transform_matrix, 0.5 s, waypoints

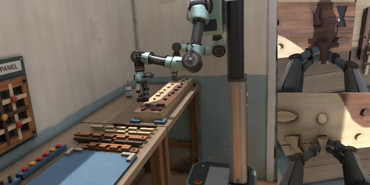R 362 -272 94, 9 11 -99, -1 99 11, 13, tips 0 -15 145, 12 15 147, -12 14 147. L 392 386 114, -7 12 -99, 12 99 11, 17, tips 0 17 145, 12 -18 146, -12 -17 147. Base. Camera -196 1896 534, 36 -90 -23, -93 -35 -9
right matrix: -0.996 -0.007 0.089 0.362 0.003 0.994 0.110 -0.272 -0.089 0.110 -0.990 0.094; gripper: 0.013; thumb: 0.000 -0.015 0.145; index: 0.012 0.015 0.147; middle: -0.012 0.014 0.147
left matrix: -0.990 0.125 -0.069 0.392 0.116 0.986 0.118 0.386 0.083 0.109 -0.991 0.114; gripper: 0.017; thumb: 0.000 0.017 0.145; index: 0.012 -0.018 0.146; middle: -0.012 -0.017 0.147
base: 0.000 0.000 0.000

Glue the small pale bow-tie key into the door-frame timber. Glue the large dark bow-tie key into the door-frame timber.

right matrix: -0.998 -0.005 0.070 0.361 0.001 0.996 0.091 -0.275 -0.071 0.091 -0.993 0.086; gripper: 0.000; thumb: 0.000 -0.010 0.143; index: 0.012 0.012 0.145; middle: -0.012 0.010 0.145
left matrix: -0.990 0.125 -0.069 0.392 0.116 0.986 0.118 0.386 0.083 0.108 -0.991 0.115; gripper: 0.003; thumb: 0.000 0.012 0.143; index: 0.012 -0.015 0.145; middle: -0.012 -0.013 0.145
base: 0.000 0.000 0.001
